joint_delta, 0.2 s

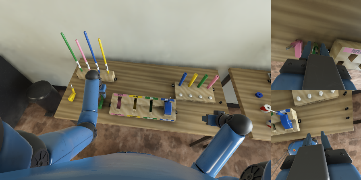R joints 33 -13 133 13 -100 -29, 378 -349 188, 41 1 -91, 1 -100 0, 34. L joints 10 16 79 0 -94 -11, 525 297 48, 0 0 -100, -1 -100 0, 34. Torso joints 641. Base. Camera 98 8 872, 52 6 -85, 11 -99 0

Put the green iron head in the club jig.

L500500500500500500466 B500500500
